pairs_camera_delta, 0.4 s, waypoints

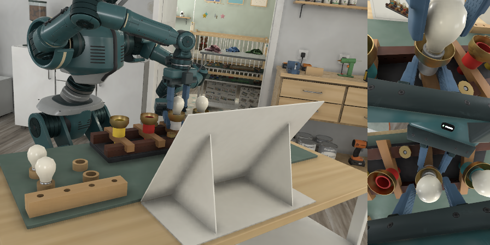R -21 -61 1174, -10 95 30, 72 -14 68, 53. L -29 7 1201, 19 65 -74, -96 -2 -27, 37. Base. Camera 444, 10 -95 -30

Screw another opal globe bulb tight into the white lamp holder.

R: position x=+0 y=+1 z=+0 rotation rx=+5.2 ry=-49.8 rz=-15.7 | L: position x=+0 y=+0 z=+0 rotation rx=+0.0 ry=+0.0 rz=+0.0 grip=-10 | base forward=+0 left=+0 turn_left=+0.0
